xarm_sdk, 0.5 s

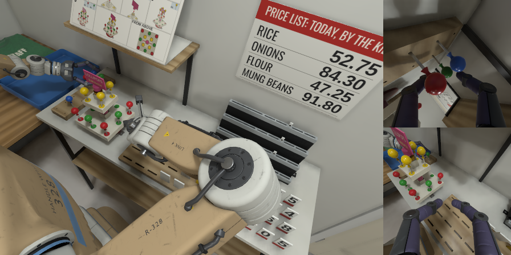R 412 4 1071, 45 62 -64, 81 -59 0, 17, tips 0 -17 146, 0 17 146. L 530 452 933, 77 -55 -32, 61 50 61, 36, tips 0 27 146, 0 -26 147. Base. Camera 118 -365 1617, 55 32 -77, 62 -78 12
right.set_servo_cartesian([412.0, 3.7, 1070.7, -179.8, -50.1, 53.7])
right.set_gripper_position(115)
right.move_thumb(0.0, -17.0, 145.7)
right.move_index(0.0, 16.6, 146.4)
left.set_servo_cartesian([530.2, 452.1, 933.0, 117.4, 46.6, 75.1])
left.set_gripper_position(240)
left.move_thumb(0.0, 26.6, 146.2)
left.move_index(0.0, -25.6, 146.7)
base.move(0.0, 0.0, 0.0)

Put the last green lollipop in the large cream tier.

right.set_servo_cartesian([412.1, 3.7, 1070.7, -179.8, -50.1, 53.6])
right.set_gripper_position(117)
right.move_thumb(0.0, -17.2, 145.3)
right.move_index(0.0, 16.8, 146.5)
left.set_servo_cartesian([533.1, 451.1, 931.1, 116.4, 47.0, 74.4])
left.set_gripper_position(242)
left.move_index(0.0, -25.6, 146.6)
base.move(0.0, -0.1, 0.0)
